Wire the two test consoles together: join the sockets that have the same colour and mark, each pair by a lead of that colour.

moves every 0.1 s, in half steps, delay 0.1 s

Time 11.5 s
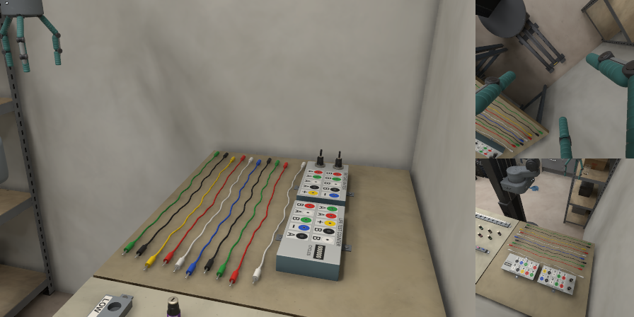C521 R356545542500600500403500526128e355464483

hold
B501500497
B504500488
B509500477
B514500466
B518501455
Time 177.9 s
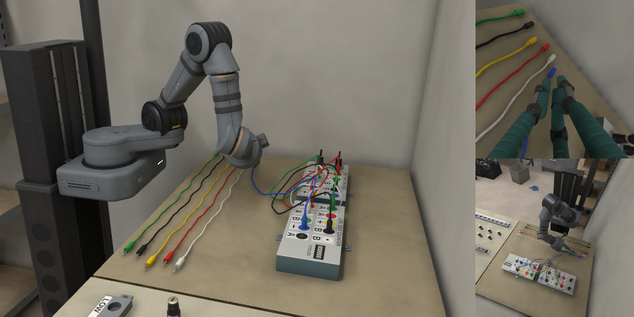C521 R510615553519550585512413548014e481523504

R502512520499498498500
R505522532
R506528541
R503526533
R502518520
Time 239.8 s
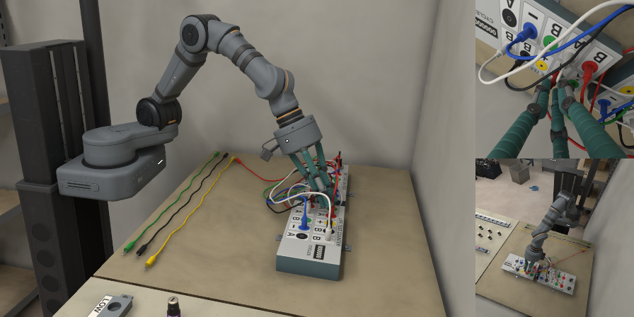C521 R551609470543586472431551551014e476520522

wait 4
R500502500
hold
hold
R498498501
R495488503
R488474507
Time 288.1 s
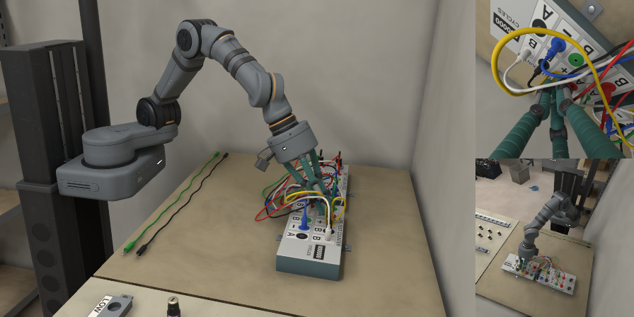C521 R548609461547585477423552537008e475522515

R500504500
hold
hold
R500504500
hold
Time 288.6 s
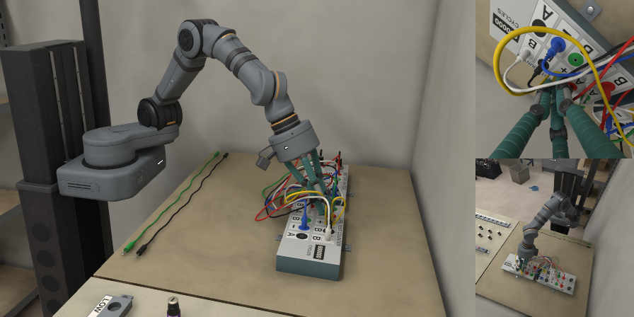C521 R548609461545586478422550537008e475522514

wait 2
R500510500
R500518500
R500524500
R501530502
R501534502
R501536502
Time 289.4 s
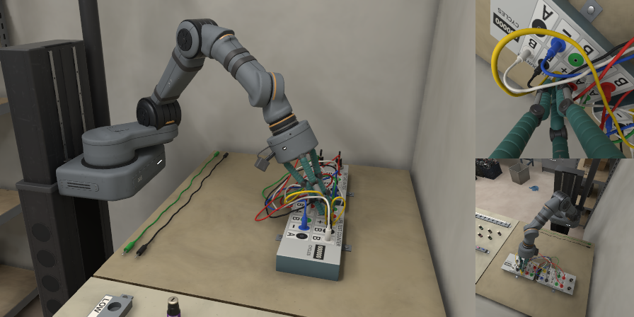C521 R548609461547585477423552537008e475522515

hold
R500536500506500506500
R500528500
R500520500
R501512502
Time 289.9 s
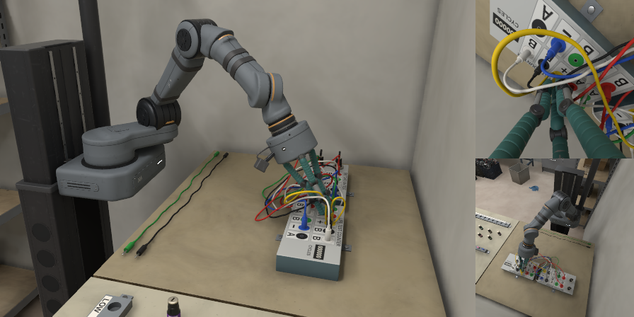C521 R548609461547585477423552537008e474522515

R501504502
hold
R500502500
hold
hold
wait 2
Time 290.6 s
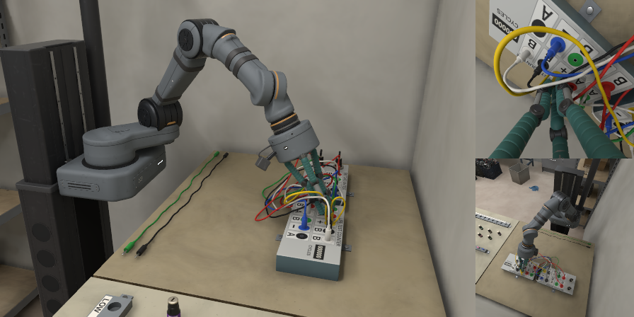C521 R548609461545586478422550538008e475522514

hold
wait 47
R500504500500500500516
hold
hold
hold
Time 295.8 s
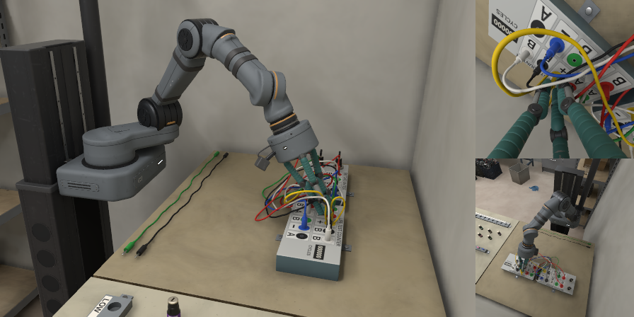C521 R548609461545586478422550538016e475522514

hold
hold
hold
R502506499
R500512500
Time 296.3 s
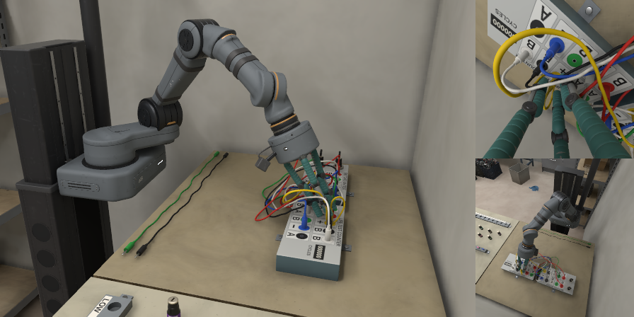C521 R548609461545587479422550538024e475522514

R498516501501500502500e501514502
R500516500501500502476e501514502
R501512502e505506497
R503512501
hold
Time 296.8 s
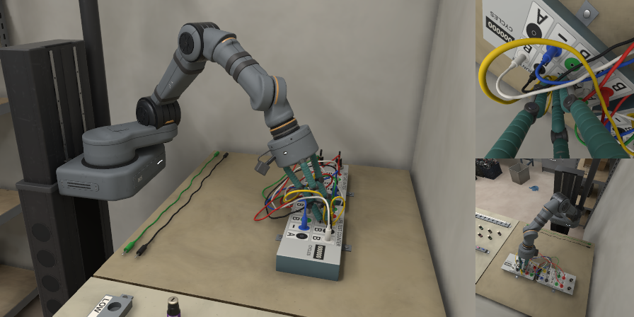C521 R548612461545587479422549538017e476524514

hold
hold
hold
hold
hold
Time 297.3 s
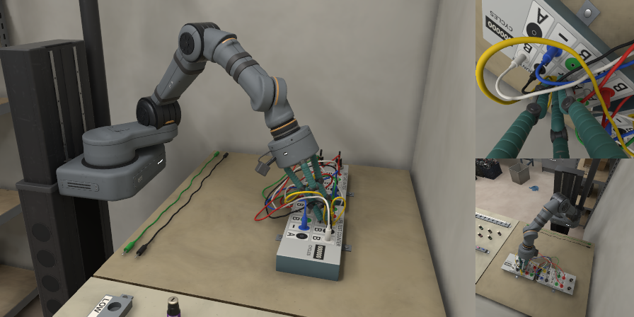C521 R548612461545587478422550538015e476524514

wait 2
R503502501
R503498501
R503494501
R503492501
R501490502499500498500
hold
